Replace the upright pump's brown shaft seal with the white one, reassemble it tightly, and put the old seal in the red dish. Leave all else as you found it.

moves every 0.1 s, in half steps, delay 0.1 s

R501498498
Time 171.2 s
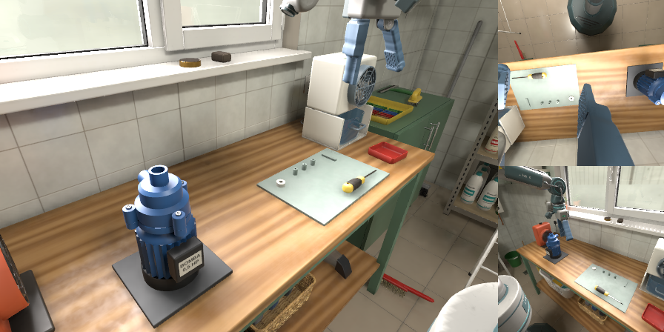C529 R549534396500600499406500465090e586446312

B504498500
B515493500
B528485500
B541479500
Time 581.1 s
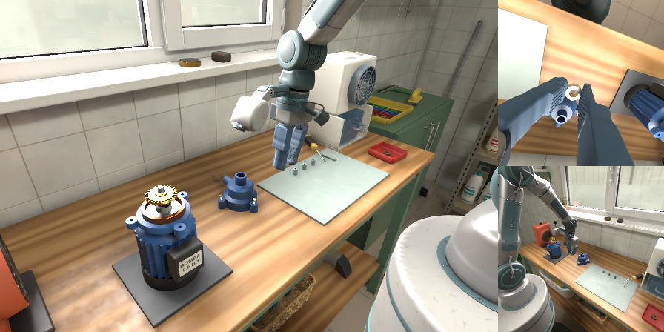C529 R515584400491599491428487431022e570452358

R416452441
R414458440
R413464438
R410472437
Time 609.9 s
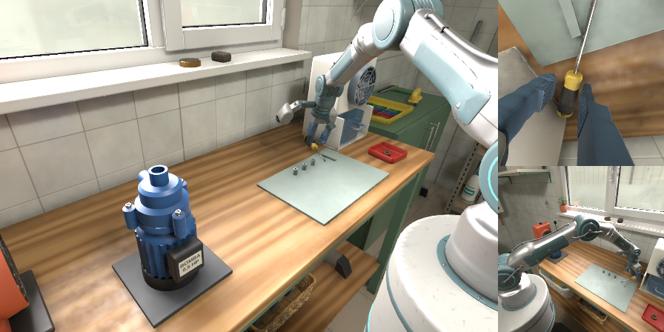C529 R562627519493596529401497484037e582509424

R500510500502498499500
R500510500
R500508500500500500500
R498506501
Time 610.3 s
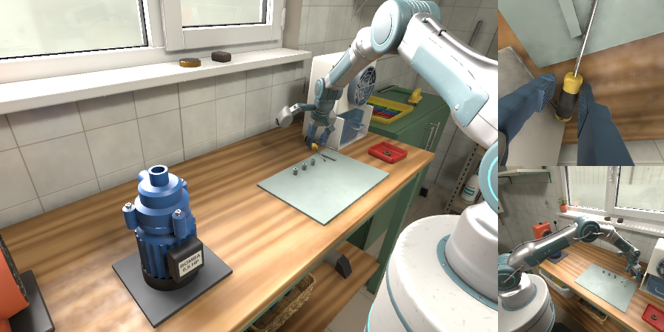C529 R562629520493595529401498483037e582511424

R498508501
R498508501
R498506501
hold
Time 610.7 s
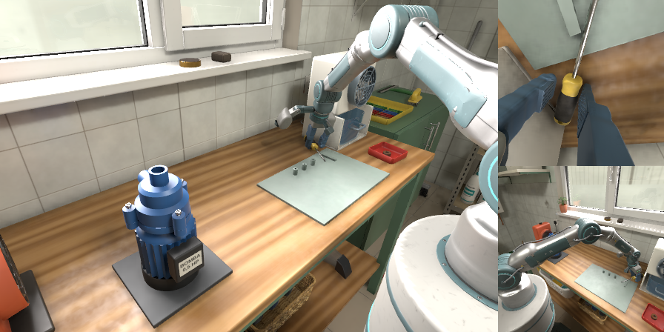C529 R562631520493596529401497484037e582513425

R499498498
hold
hold
R501496498500500500462
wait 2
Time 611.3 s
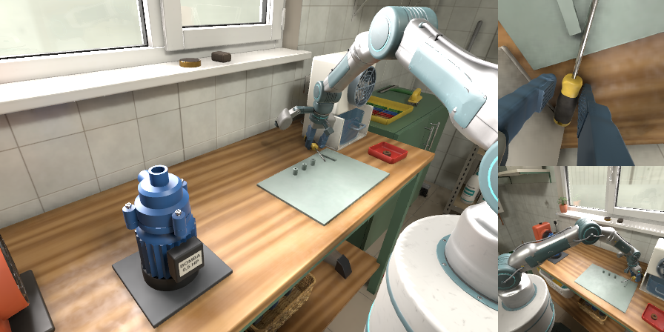C529 R562631520493596529401497484037e582514425

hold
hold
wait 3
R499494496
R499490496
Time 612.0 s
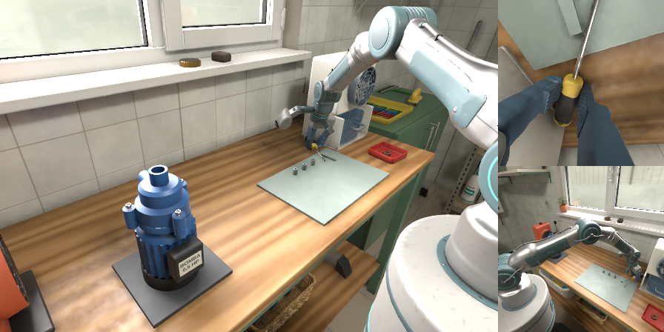C529 R562631520493596528401497484029e582514425

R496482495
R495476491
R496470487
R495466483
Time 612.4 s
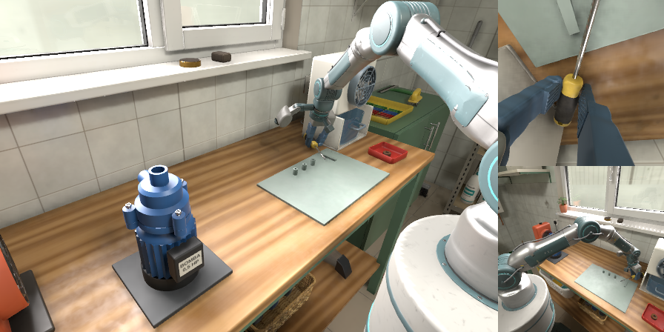C529 R561628519493596529401497484029e582510424

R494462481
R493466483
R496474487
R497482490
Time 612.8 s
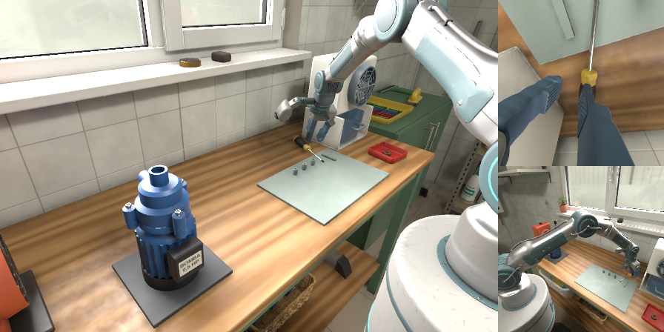C529 R560622517493595529401497484027e581504421

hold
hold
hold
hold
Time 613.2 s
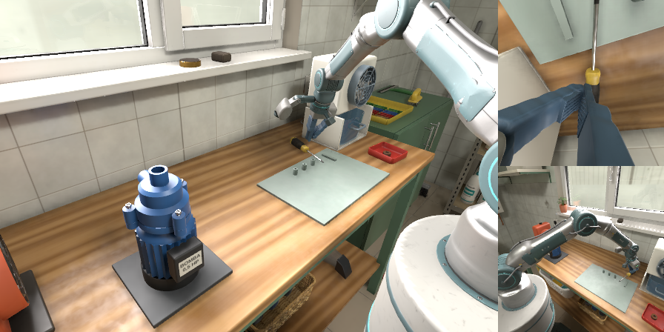C529 R560620516493596529401497484000e581503421

hold
R496496499500496500540
R488496503498492501540
R479496508496488501540
R472498510494484502540
